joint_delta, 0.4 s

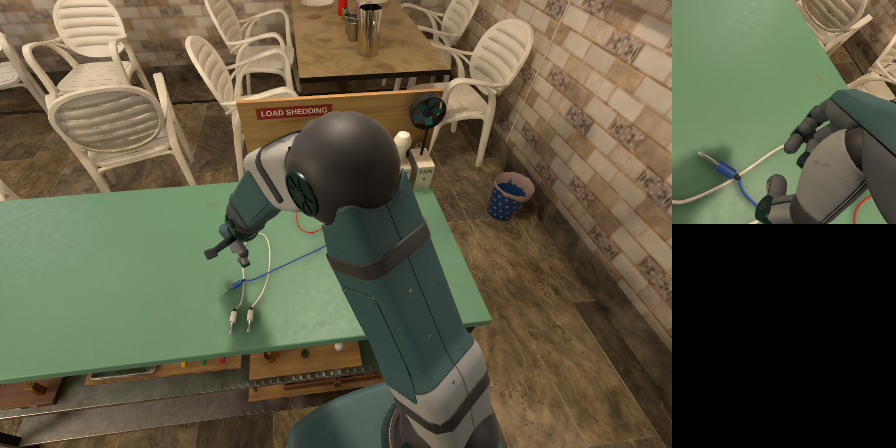R joints -27 28 113 9 7, 530 257 112, -14 1 -99, 93 36 -12, 15, tips 17 26 106, 17 69 108, 6 43 74. Torso joints 600. Base. Head -15 49. Camera 15 153 769, 64 -17 -75, -26 -97 0

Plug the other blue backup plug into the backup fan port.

R496584492423497501t500500500i500500500m500500500
